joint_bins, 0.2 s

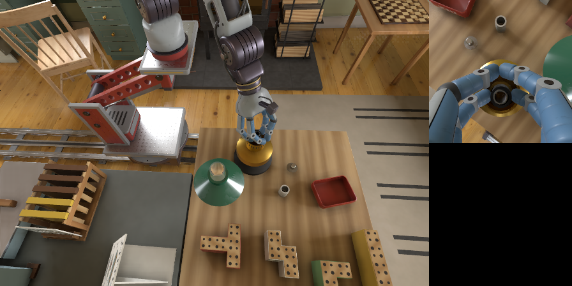R joints 52 27 115 1 13 88, 640 -471 165, 26 -33 -91, -79 -62 0, 0, tips 18 -7 146, 18 6 146, -18 20 146, -18 -19 146. Torso joints 429. Base. Camera 567 -815 702, -9 51 -86, 100 7 -6

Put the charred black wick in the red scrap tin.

128 128 128 128 128 128 0 128 128 128 128 128 128 128 128 128 128 128 128 128 128 128 128
